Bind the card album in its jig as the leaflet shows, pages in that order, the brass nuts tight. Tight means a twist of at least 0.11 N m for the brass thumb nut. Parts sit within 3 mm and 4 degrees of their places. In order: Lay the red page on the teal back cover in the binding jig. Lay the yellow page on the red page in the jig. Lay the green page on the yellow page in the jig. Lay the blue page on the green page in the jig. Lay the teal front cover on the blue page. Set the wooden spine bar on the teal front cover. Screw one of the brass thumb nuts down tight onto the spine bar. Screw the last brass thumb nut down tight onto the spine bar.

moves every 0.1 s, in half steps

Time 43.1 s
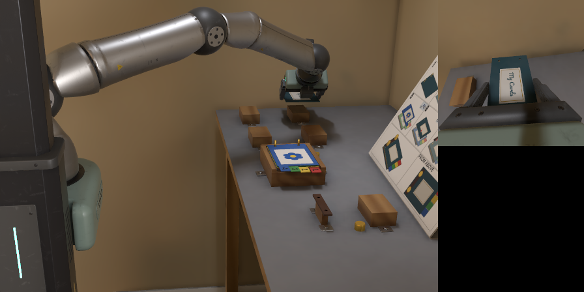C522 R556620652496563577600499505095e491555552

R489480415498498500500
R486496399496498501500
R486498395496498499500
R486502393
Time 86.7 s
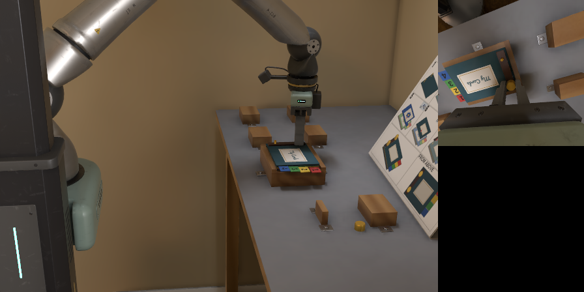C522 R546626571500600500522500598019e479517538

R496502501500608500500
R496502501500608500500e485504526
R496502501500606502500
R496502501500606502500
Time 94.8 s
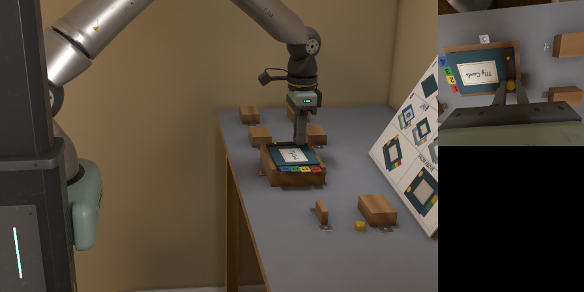C522 R547626571500600500499500600018e477517540

R494502501500604502500
R494502503500604502500
R494500503498606502500
R494500503498606502500
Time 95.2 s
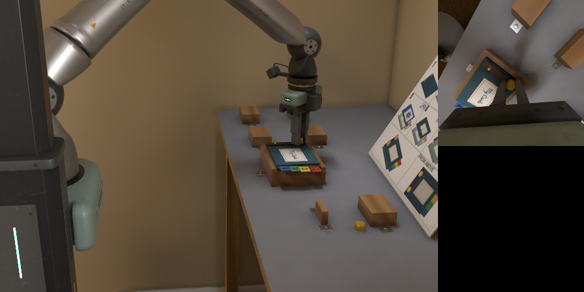C522 R546626571500600500571500570018e474519547

R496500503500604500500
R496502503500604500500
R496502503500606502500
R496502503500606502500
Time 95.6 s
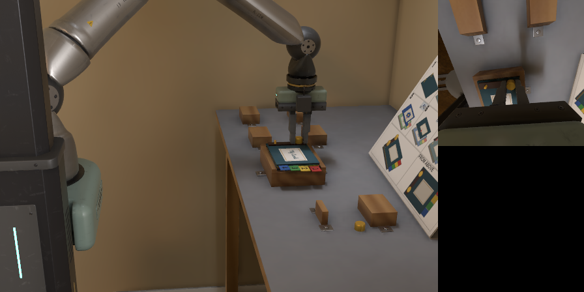C522 R546626571500600500600500497018e470521554

R498500502498602500500
R498500502498594500500
R498500502500580500500
R498502500500554500500
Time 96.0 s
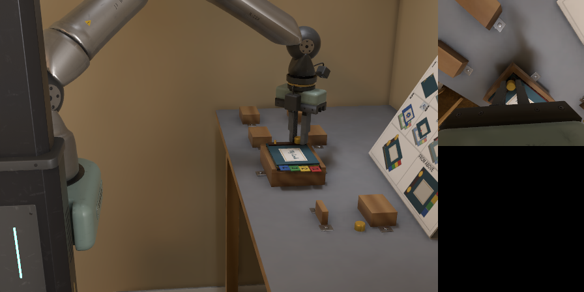C522 R546626571500600500575500434019e467525560

R498502500500530502500
R498502500500520502500
R498500500500518500500
R498500500500516500500
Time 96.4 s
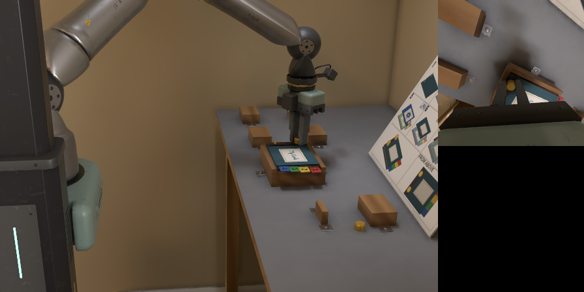C522 R546626571500600500560500420019e466526561

R498500500500514500500
R498500502500510500500
hold
hold
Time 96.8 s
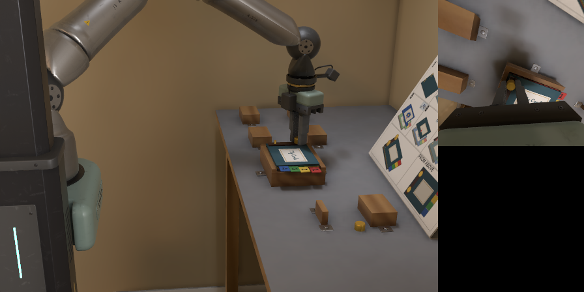C522 R546626571500600500554500416018e466526562

R498500500500538500500
R498500500500570500500
R498500502500552502500
hold
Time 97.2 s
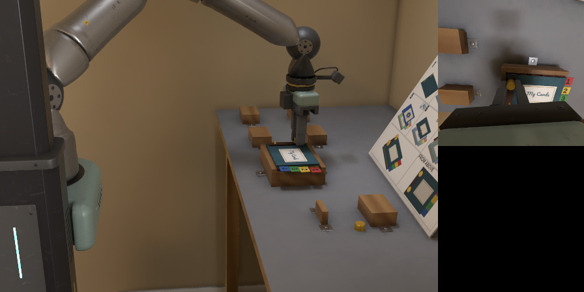C522 R546626571499600500524500403019e465528564

R500500502500504500500
hold
R500500500500502500514
hold
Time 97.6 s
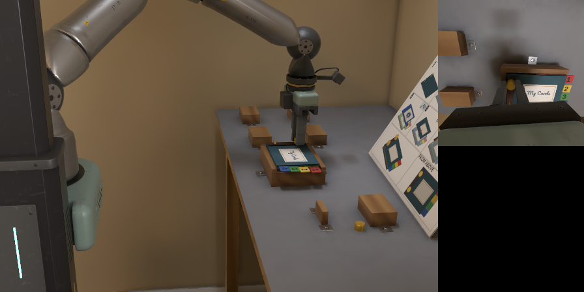C522 R546626571499600500522500403023e465528564

hold
hold
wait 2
R500476500500498500500
R501456494500492500504
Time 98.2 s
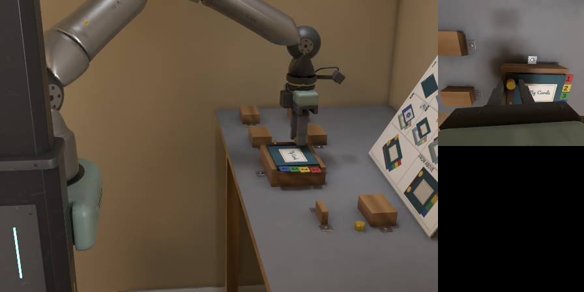C522 R546624571499600500522500403032e464527564

R507456475500470500500
R512472454500444500500
R517486433500418500500
R521496418500402500500e534466437
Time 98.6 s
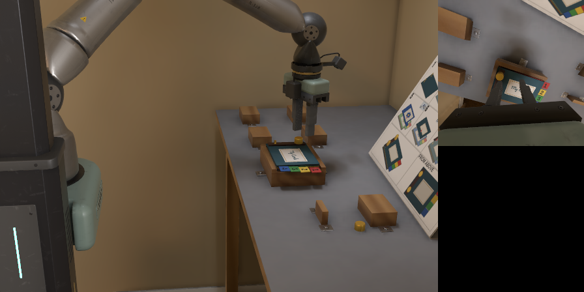C522 R548618562500600500559500419036e467521556

R525500412500394500500
R523500412500392500500
R523500412500390500500
R525500412500390500500
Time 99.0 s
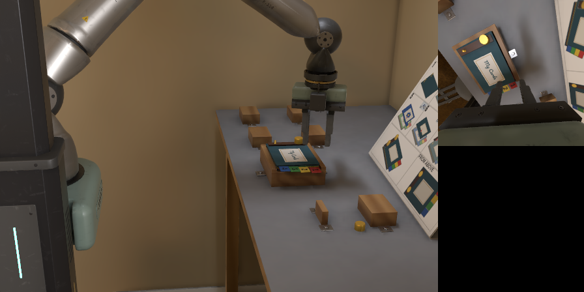C522 R553618542500600500599500488036e474515541

R523500412500392500500
R523500412500392500500
R523500412500392500500
R523500412500390500500
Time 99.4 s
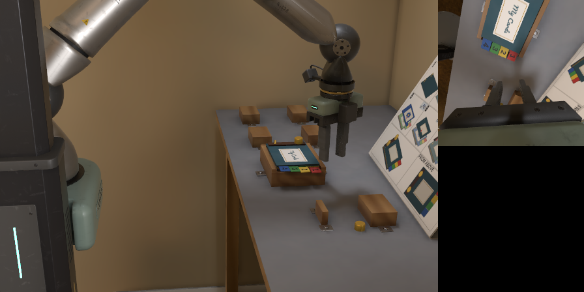C522 R559618523501600500576500565036e481512525

R523500412500390500500
R525500412500392500500
R525500412500392500500
R523504414500394500500
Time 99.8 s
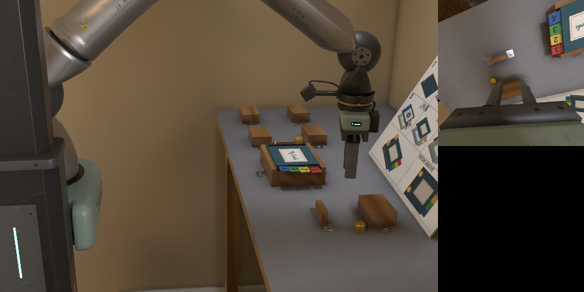C522 R564618503500600501502499600036e486513509

R520516423498404500500
R516530437498420500500
R509540464500452500500
R504542485500480500500
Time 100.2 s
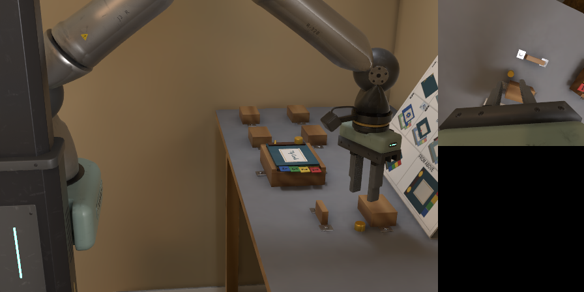C522 R567623490500600500447500585036e490517497

R501528496
hold
hold
R498500502
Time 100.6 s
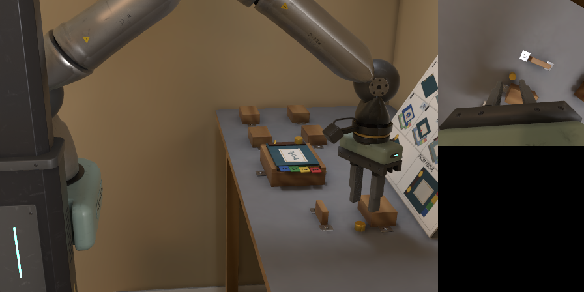C522 R567627489500600500445500584036e492519497

hold
hold
hold
R498516502
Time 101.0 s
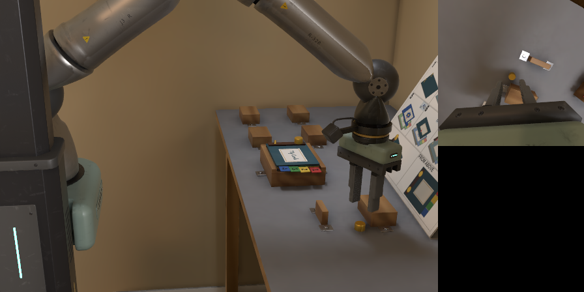C522 R567627489500600500445500584036e492519497

R497534506
R497546506
R498544502
R500536500
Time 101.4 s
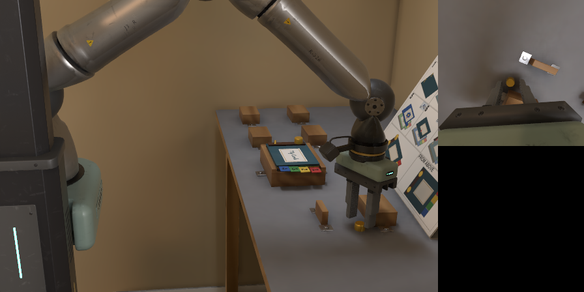C522 R567637490500600500445500584036e495523498

R500526500
R500512500
hold
R500500500
R500500500500500498476
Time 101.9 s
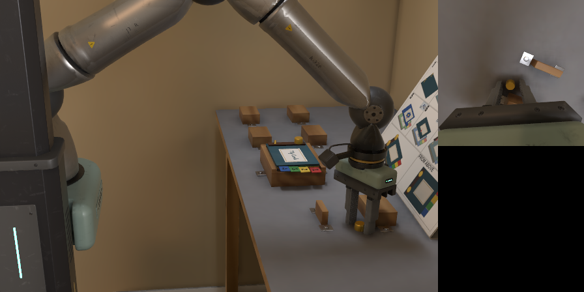C522 R567639490500600500445500584036e496525497

hold
hold
hold
hold
R500500500500500500493
R500500500500500500504
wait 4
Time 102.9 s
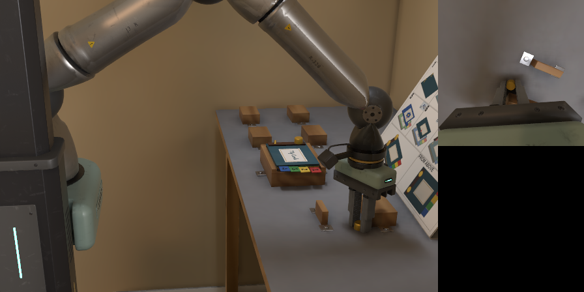C522 R567639490501600500445500584019e495524498

R500478500
R500450500
R500424500500498500500e473462492
R499410504500494502500
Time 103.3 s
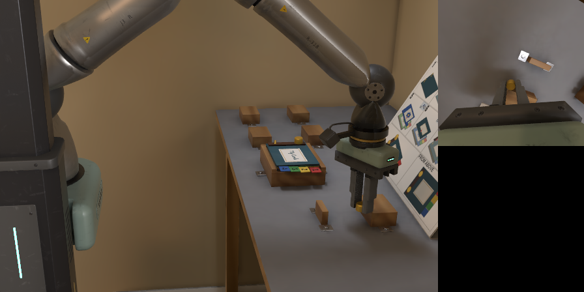C522 R567627490501600500444501583019e492519497

R490422519500474502500
R481446541500448500500
R471472558500422500500
R467490573500406500500
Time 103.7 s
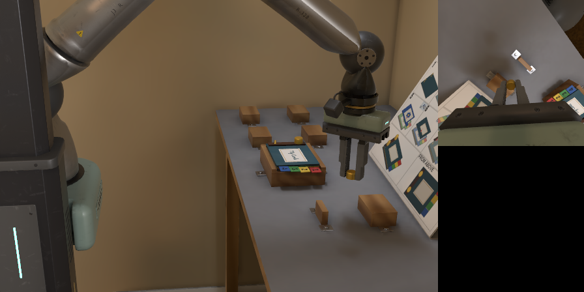C522 R562617500501600500413500549019e485511497

R464498579500400500500
R462500580502396502500
R464498579502396502500
R464500579500398500500
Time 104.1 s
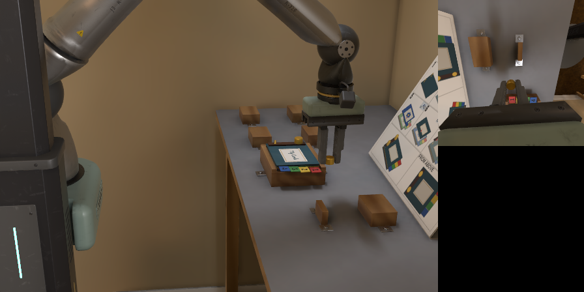C522 R554616518500600501404500473019e482508498

R462500580500398500500
R462500580502396500500
R464500579502396500500
R464498579500396500500
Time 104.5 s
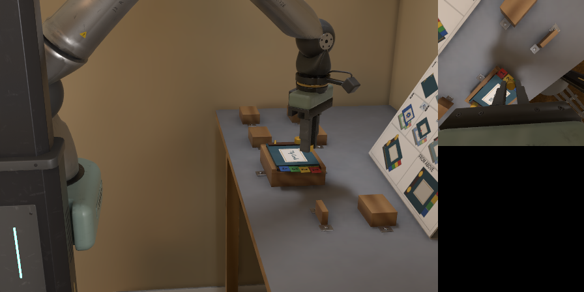C522 R546616536499600501452500412019e480506500

R462500580500396500500e506506501
R462500580502398500500
R464500577502398500500
R464500579500398500500
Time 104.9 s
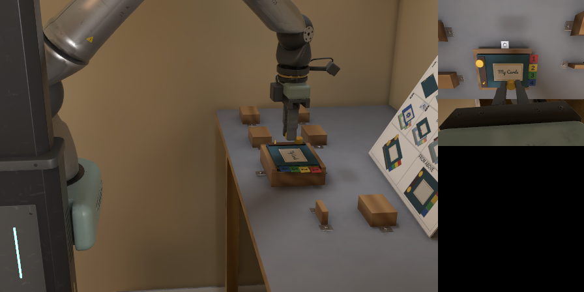C522 R537616553499600500529501404019e482508501

R464502577500400500500
R467506571500408500500e528530500
R476516550500434500500e537538487
R488520528502464500500e532536486
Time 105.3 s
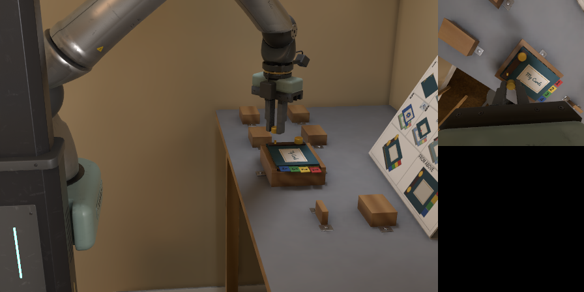C522 R531619567499600500578500437019e487514502

R494514513502484500500
hold
hold
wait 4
R502502502
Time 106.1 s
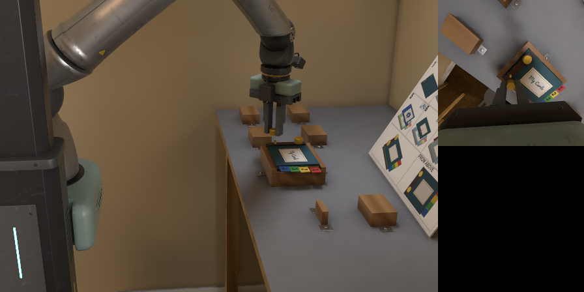C522 R531620567500600500580500440019e489516501

R503504506498500500500e510512501
R503506506e512516500
R505510505e512514498
R505510505e512514498
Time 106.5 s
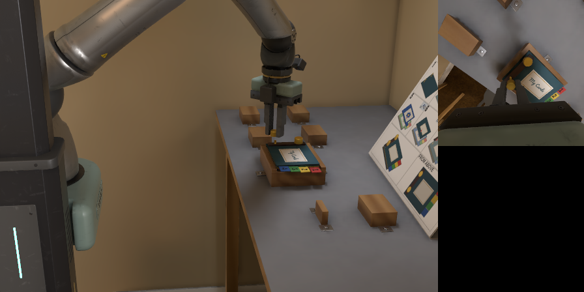C522 R532621569499600499580500440019e492519501

R503510504e510512499
R500510502
R500508502
R500510500
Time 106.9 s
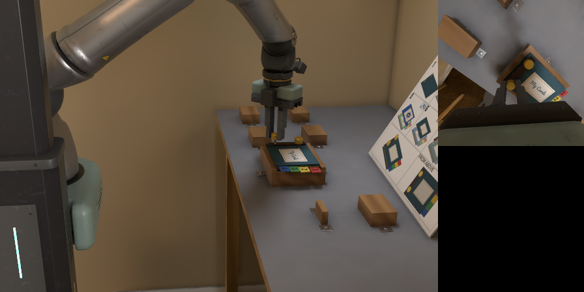C522 R532623569499600499580500440019e493521501

R500510500
R500508500
R500508500
R500508500
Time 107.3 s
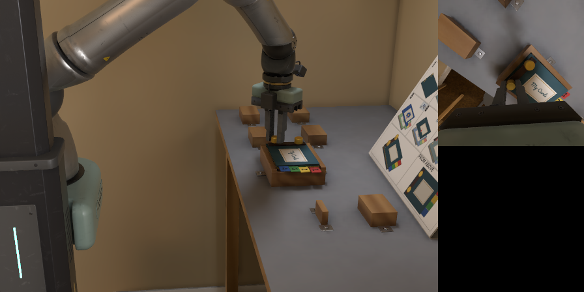C522 R532625569499600499580500440019e494522501

R500506500
hold
hold
R500504500500546500500
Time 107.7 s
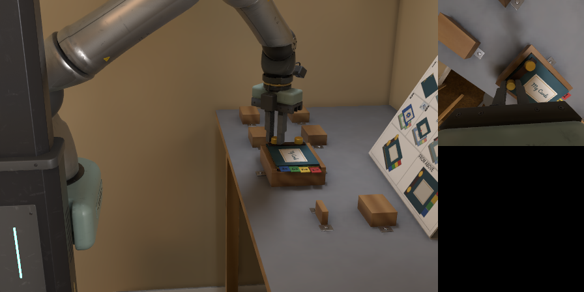C522 R532626569499600499577500437019e494522501

R500504500500592500500
R500504500498606498500
R500504500498608498500
R500504500500610498500e482482529
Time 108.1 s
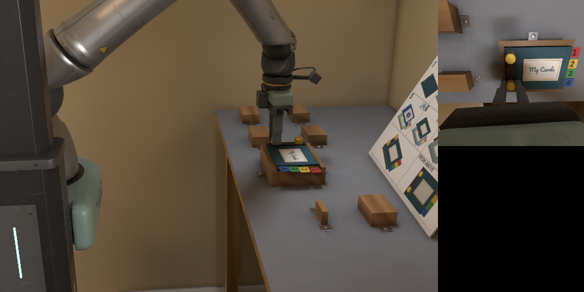C522 R532626569499600500508500400019e490517508

R500504498500608498500
R500504498498608500500
R500504498498610500500
R500504498498610500500
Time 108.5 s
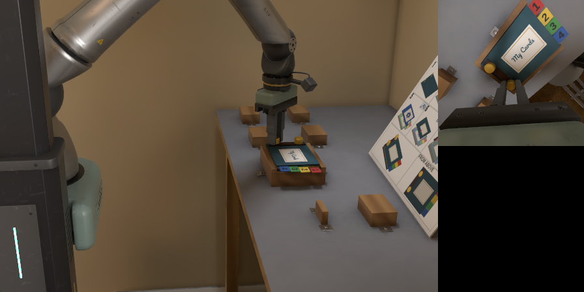C522 R532626570500600500433500426019e485513514

R500504498498608500500
R500504498498610500500
R500504498498610498500e482492529
R500504498498608498500
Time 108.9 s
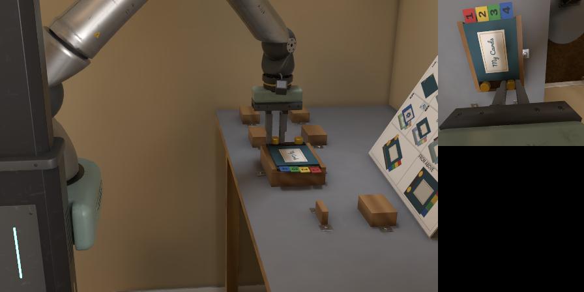C522 R532626570500600500400500500019e481511521

R497504496500608500500
R498504498500610500500
R498504498498610500500
R498504498498608500500
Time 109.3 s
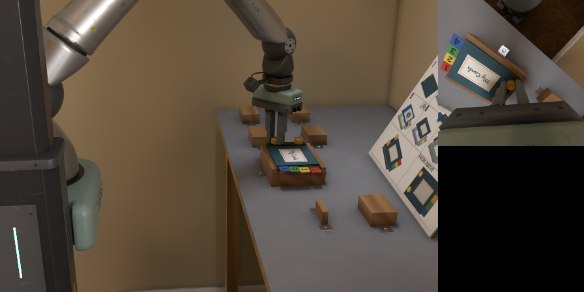C522 R532626569500600500432500573019e477509528

R498504498498608500500
R498504498500608500500
R496504499500610500500
R496504499498610500500e484502528
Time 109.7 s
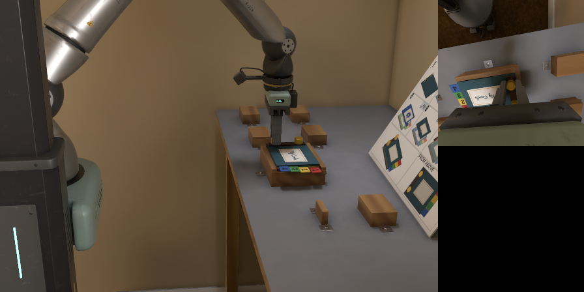C522 R532626569500600500507500600019e472509535

R496504499498610500500
R496504499500608500500
R496504501500608500500
R496504501500610500500
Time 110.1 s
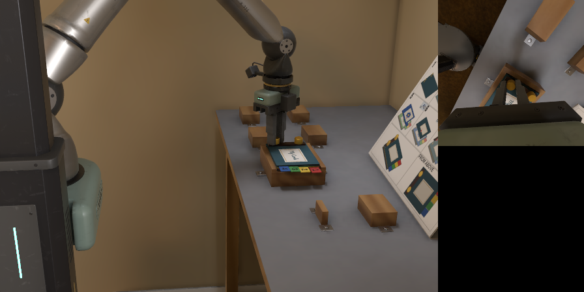C522 R532626569500600500578500563019e468510541

R496504501500608500500
R496504501498608500500
R498504500498608500500
R498504500500608500500
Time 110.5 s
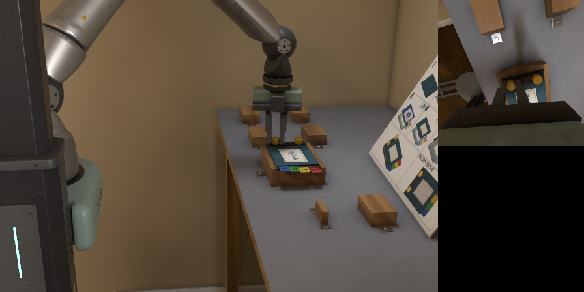C522 R532626569500600499599500486019e464512549

R498504500500610500500e484512528
R498504500500610500500
R498504500498608500500
R498504500498608500500
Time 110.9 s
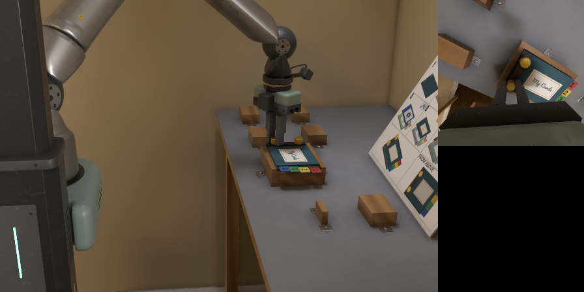C522 R532626569499600500557500418019e460515556

R498504500498604498511e474528546
R498504500498570498500e476528544
R500504500500532500500
R502500500e495508511
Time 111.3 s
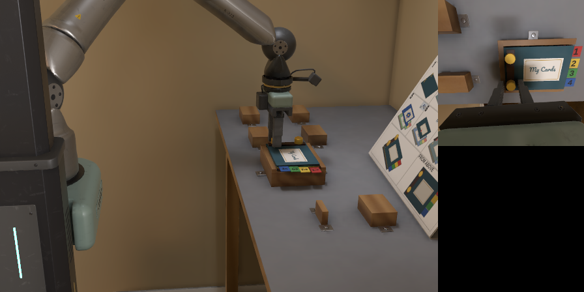C522 R532626569499600500516500401030e456519563

R500500500500502500500
R498500502
hold
hold
hold
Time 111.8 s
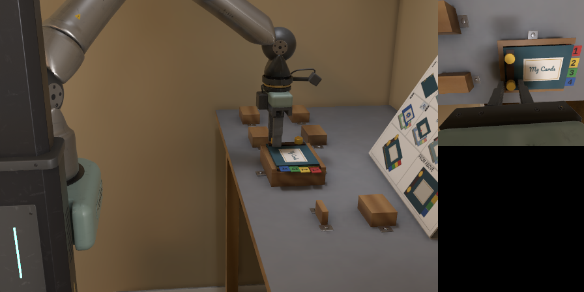C522 R532626569499600499516500401030e456520564

R500500500500454500500
R500500500500408500500
R500500500500394500500
R500500500500394502500
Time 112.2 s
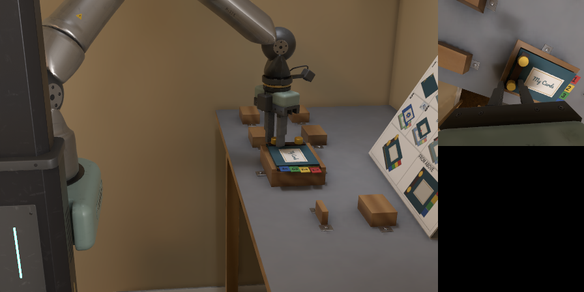C522 R532626569500600499565499424030e458517560

R500500500500392502500
R500500500502392502500
R500502500502392502500
R500502502502392500500
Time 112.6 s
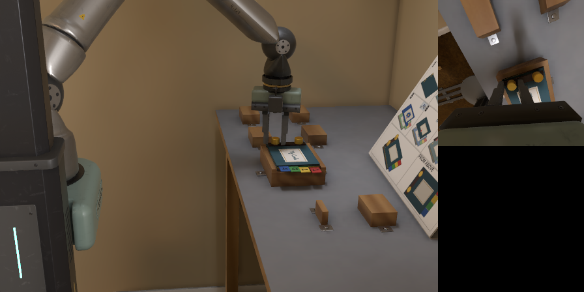C522 R532626569499600499600501496030e462513552

R500500500500392500500
R500500500500392502500
R500500500500394502500
R500500500500394502500e521490463
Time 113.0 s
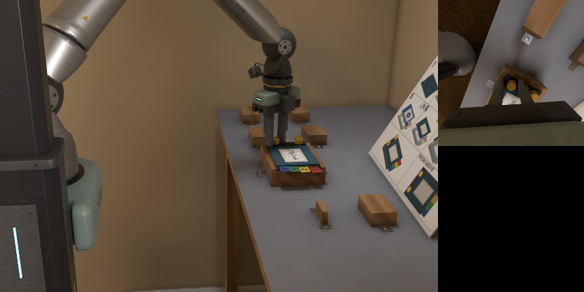C522 R532626569500600499570501571030e466511546

R498500502500392502500
R502500500500392502500
R500500500502394500500
R500500500502394500500
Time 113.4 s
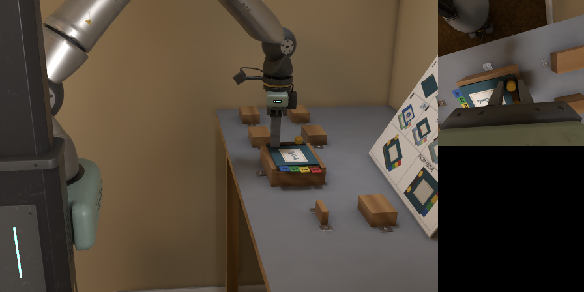C522 R532626569500600499496501600030e470509538

R500500500500394502500
R500500500500392502500
R500500498500392500500
R500500500500394500500
